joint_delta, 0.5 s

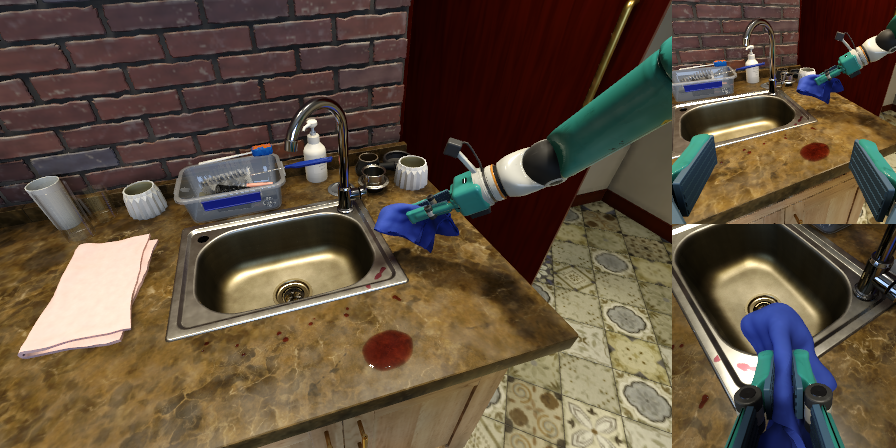R joints 56 13 118 78 40 43, 444 -486 963, 80 16 -57, 20 -98 0, 11. L joints 11 11 142 88 65 21, 392 53 1091, 33 -94 -7, -94 -33 -2, 96. Torso joints 528. Camera 307 40 1360, 41 -66 -62, -87 -50 -5

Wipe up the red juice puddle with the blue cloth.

R455463623437543414495
